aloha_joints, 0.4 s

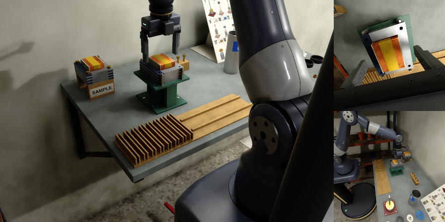R joints 9 43 68 0 68 -9, 584 -80 165, 0 0 -100, 0 -100 0, 100. Torso joints 525. Base. Camera -153 405 566, 67 -47 -58, -56 -83 1
[0.153, 0.753, 1.194, 0.003, 1.191, -0.158, 0.91, 0.525, 0.000, 0.000, 0.000]

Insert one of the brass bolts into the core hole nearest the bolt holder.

[0.236, 0.902, 0.925, 0.040, 1.161, -0.253, 0.42, 0.525, 0.000, 0.000, 0.000]
